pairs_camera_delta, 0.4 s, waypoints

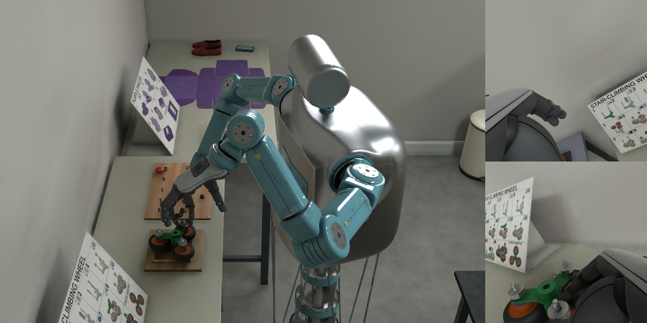R -192 199 2082, 23 92 -31, -96 16 -24, 14, tips 15 27 125, 15 68 126, 6 43 74. L -99 105 1317, 0 82 58, 96 -16 24, 96, tips 15 12 123, 21 -106 124, 4 -106 125. Base. Camera 1437, 0 -82 -58

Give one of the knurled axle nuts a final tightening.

R: position x=+1 y=+0 z=-1 rotation rx=+0.0 ry=+8.5 rz=+5.9 grip=-14 thumb thumb_x=+1 thumb_y=+12 thumb_z=-4 index index_x=+1 index_y=-10 index_z=-3 middle middle_x=+0 middle_y=+0 middle_z=-3 | L: position x=+0 y=+0 z=+0 | base forward=+0 left=+0 turn_left=+0.0
